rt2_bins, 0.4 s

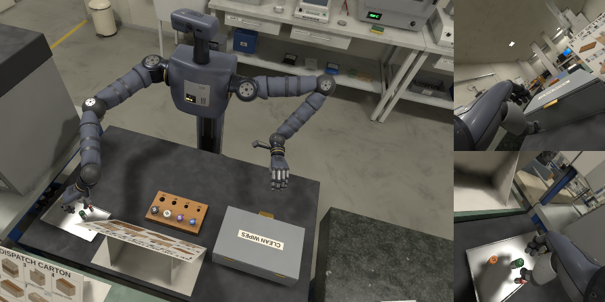R 701 -317 883, 0 0 -100, 52 -86 0, 33, tips 15 23 124, 23 71 125, 7 71 125, -10 40 66, -21 39 60. L 397 439 958, 70 15 -70, -68 -15 -72, 50, tips 15 -15 124, 21 -79 126, 4 -79 125, -12 -80 122, -27 -82 110. Base. Camera 1116 363 2005, -62 -12 -77, -27 96 6

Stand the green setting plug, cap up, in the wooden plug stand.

0 129 128 115 128 128 128 168 128 128 128 128 128 128 128 128 128 128 128 128 128 128 128 128 128 128 128 128 128 124 128 128 128 128 128 128 128 128 128 128 128 128 128 128 128 128 128 128
